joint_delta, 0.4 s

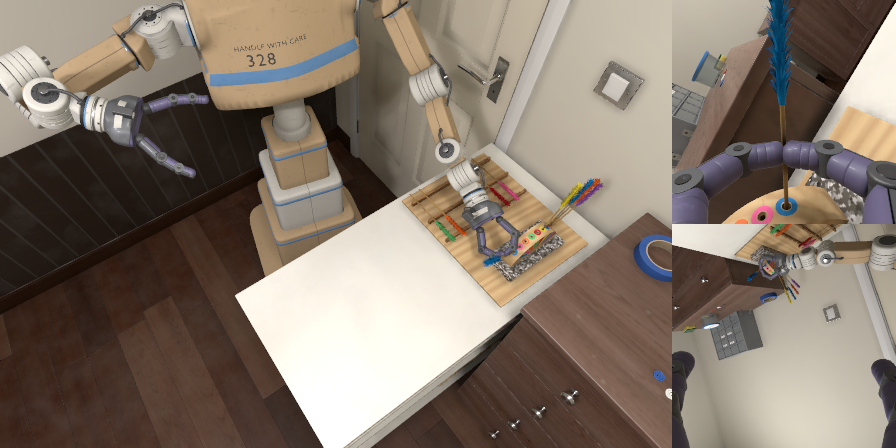R joints 74 67 -29 103 -73 39 6, 404 -252 491, 28 88 -37, -85 41 33, 126, tips 0 -74 146, 0 74 147. L joints 37 19 -35 43 11 -4 75, 686 362 104, 96 5 -26, -18 -59 -79, 0, tips 0 7 130, 0 -6 131. Torso joints 586. Base. Camera 1042 -173 1062, -52 15 -84, 33 94 -4

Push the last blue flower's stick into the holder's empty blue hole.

R500500500499500500500500i500500500 L500501501496500502501500t500504500i500497500 B500500500
